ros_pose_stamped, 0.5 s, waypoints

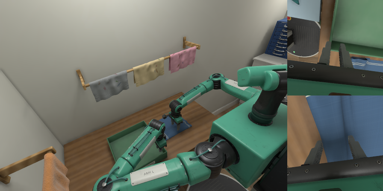R 493 75 836, 1 0 -100, 100 -2 1, 58. L 357 313 914, 1 -1 -100, 100 -2 1, 19. Base. Camera -103 559 1730, 74 -32 -60, -48 -87 -13
right_pose: {position: {x: 0.4930, y: 0.0754, z: 0.8355}, orientation: {x: 0.716, y: 0.699, z: 0.004, w: 0.002}}
right_gripper: {position: 0.0584}
left_pose: {position: {x: 0.3569, y: 0.3134, z: 0.9143}, orientation: {x: 0.715, y: 0.699, z: 0.003, w: 0.008}}
left_gripper: {position: 0.0193}
base: {forward: 0.0000, left: 0.0000, turn_left: 0.000}

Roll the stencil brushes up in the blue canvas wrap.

right_pose: {position: {x: 0.4547, y: 0.0757, z: 0.8304}, orientation: {x: 0.716, y: 0.698, z: 0.005, w: 0.002}}
right_gripper: {position: 0.0526}
left_pose: {position: {x: 0.3570, y: 0.3131, z: 0.9143}, orientation: {x: 0.715, y: 0.699, z: 0.003, w: 0.008}}
